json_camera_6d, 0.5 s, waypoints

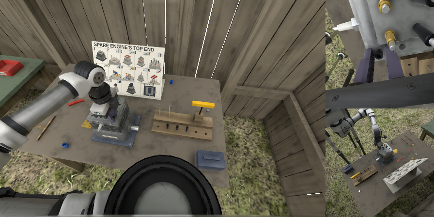R -208 35 590, 1 60 80, 16 -79 59, 20. Base. Head 0 54. Camera 692, 0 -59 -81
{"arm": {"position": [-0.208, 0.035, 0.590], "rotation": [-0.987, -0.124, 0.106, 0.163, -0.790, 0.592], "gripper": 0.020}, "base": [0.000, 0.000, 0.000], "head": [0.000, 0.944]}

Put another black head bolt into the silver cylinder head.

{"arm": {"position": [-0.207, 0.013, 0.558], "rotation": [-0.971, -0.186, 0.151, 0.240, -0.777, 0.583], "gripper": 0.027}, "base": [0.000, 0.000, 0.000], "head": [-0.005, 0.944]}
